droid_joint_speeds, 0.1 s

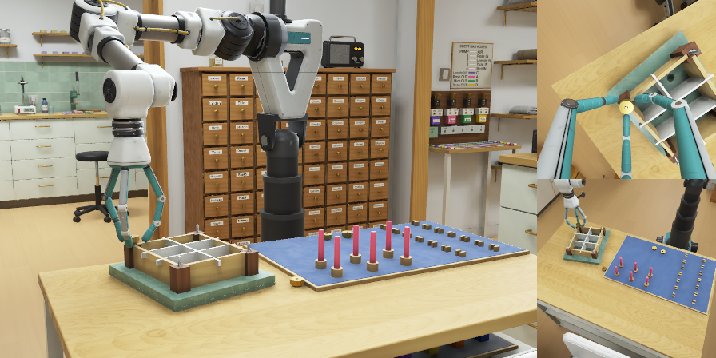R joints 41 96 -65 100 90 -64 -16, 362 -659 840, 0 0 -100, 92 38 0, 38, tips 0 -25 199, 22 12 199, -22 13 199. Torso joints 385. Base. Camera 1464 -1134 1145, -80 58 -16, 59 81 0

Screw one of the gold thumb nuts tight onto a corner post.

[-0.04, -0.01, 0.06, -0.04, 0.03, -0.02, -2.13, 0.78, 0.000, 0.000, 0.000, 0.000, 0.000, 0.000, 0.000, 0.000, 0.000, 0.000, 0.000, 0.000, 0.00]
